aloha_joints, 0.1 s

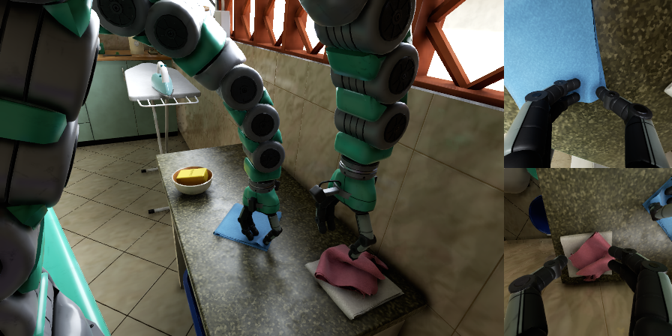R joints 13 8 1 26 -2 17 -84, 541 -332 142, 0 0 -100, 32 95 0, 60, tips 0 -39 145, 12 37 146, -12 38 146. L joints -27 15 -11 23 24 15 127, 522 -135 21, 1 -3 -100, 22 -98 3, 22, tips 0 20 146, 12 -19 147, -12 -19 146. Camera 130 -509 511, 60 64 -48, 74 -67 4
[-0.463, 0.253, -0.187, 0.400, 0.416, 0.256, 2.216, 0.18, 0.000, 0.020, 0.146, 0.012, -0.019, 0.147, -0.012, -0.019, 0.146, 0.223, 0.142, 0.018, 0.459, -0.042, 0.294, -1.459, 0.47, 0.000, -0.039, 0.145, 0.012, 0.037, 0.146, -0.012, 0.038, 0.146]

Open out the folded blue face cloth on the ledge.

[-0.465, 0.252, -0.185, 0.403, 0.416, 0.253, 2.210, 0.04, 0.000, 0.010, 0.142, 0.012, -0.011, 0.144, -0.012, -0.012, 0.144, 0.223, 0.142, 0.018, 0.459, -0.042, 0.294, -1.459, 0.48, 0.000, -0.040, 0.145, 0.012, 0.038, 0.146, -0.012, 0.038, 0.146]
